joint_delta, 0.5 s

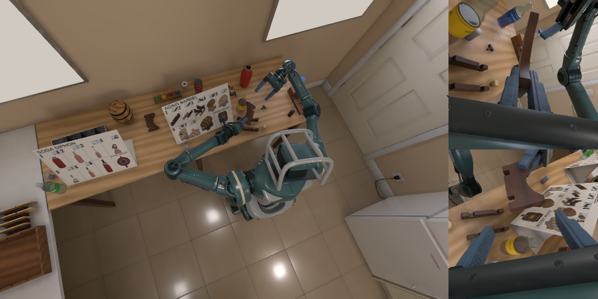R joints 74 32 -42 69 -63 104 -117, 506 -133 287, -28 76 -58, 39 64 66, 91. L joints 90 57 -98 132 -139 13 96, 409 10 236, 39 -88 -27, -50 -44 75, 14. Torso joints 354. Base. Camera -27 389 1380, 25 -17 -95, -35 -93 7

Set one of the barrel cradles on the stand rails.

R498501500501500499499500 L562491427501352480664486 T501 B500500500
